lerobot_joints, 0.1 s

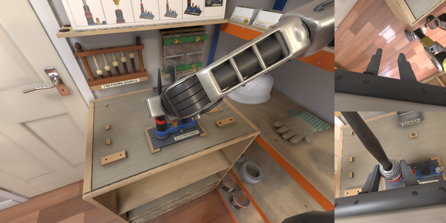R joints 113 31 -117 132 -133 71 106, 440 -71 179, 71 11 -70, 15 -99 0, 42. L joints 125 79 -105 128 107 -101 4, 311 309 240, 0 0 -100, -71 -70 0, 35. Torso joints 471. Base. Head -13 44. Camera 120 -19 468, 70 -16 -69, -23 -97 0
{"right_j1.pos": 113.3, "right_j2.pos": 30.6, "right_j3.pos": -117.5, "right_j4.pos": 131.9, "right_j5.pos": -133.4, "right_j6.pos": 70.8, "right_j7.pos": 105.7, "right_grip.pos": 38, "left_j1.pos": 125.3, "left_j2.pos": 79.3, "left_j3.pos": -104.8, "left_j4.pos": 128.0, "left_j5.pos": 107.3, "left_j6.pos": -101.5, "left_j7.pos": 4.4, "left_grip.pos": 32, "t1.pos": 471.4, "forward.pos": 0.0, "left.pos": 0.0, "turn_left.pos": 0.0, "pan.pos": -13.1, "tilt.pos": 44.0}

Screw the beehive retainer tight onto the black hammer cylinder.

{"right_j1.pos": 111.4, "right_j2.pos": 23.9, "right_j3.pos": -114.3, "right_j4.pos": 128.5, "right_j5.pos": -127.8, "right_j6.pos": 81.7, "right_j7.pos": 115.8, "right_grip.pos": 28, "left_j1.pos": 125.3, "left_j2.pos": 79.3, "left_j3.pos": -104.8, "left_j4.pos": 128.0, "left_j5.pos": 107.3, "left_j6.pos": -101.4, "left_j7.pos": 4.3, "left_grip.pos": 32, "t1.pos": 471.3, "forward.pos": 0.0, "left.pos": 0.1, "turn_left.pos": 0.0, "pan.pos": -13.1, "tilt.pos": 44.0}
